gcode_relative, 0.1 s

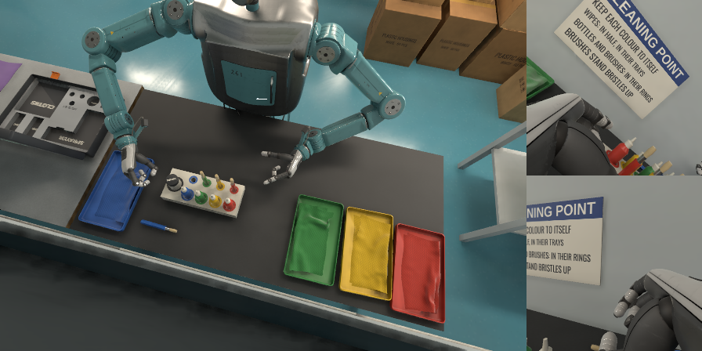R 568 -218 148, 26 72 -65, 92 1 38, 13, tips 17 27 106, 17 66 107, 6 44 73. L 417 137 126, 33 -94 0, -94 -33 1, 69, tips 16 12 123, 15 -102 125, 6 -44 74. Base. Camera 803 212 1003, -38 -8 -92, -25 97 2

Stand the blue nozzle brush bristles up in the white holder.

T1 G91 G1 X8.6 Y-2.3 Z-1.7 A-3.3 B0.8 C0.0 S13.8
T2 G91 G1 X-1.0 Y1.7 Z1.2 A0.0 B0.0 C0.0 S69.8
